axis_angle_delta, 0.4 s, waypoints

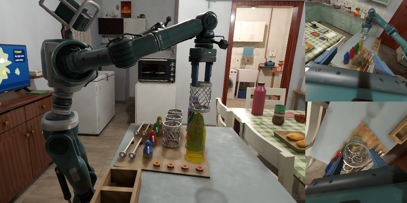R 475 -526 318, 0 0 -100, -90 -43 0, 77. L 596 -9 500, -3 -93 -37, -100 4 0, 110. Base. Camera 37 -1167 421, 35 91 -23, 93 -36 2

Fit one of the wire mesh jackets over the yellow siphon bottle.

right position: -0.1 -0.1 -12.5; gripper: 6.9
left position: 0.0 0.0 0.0
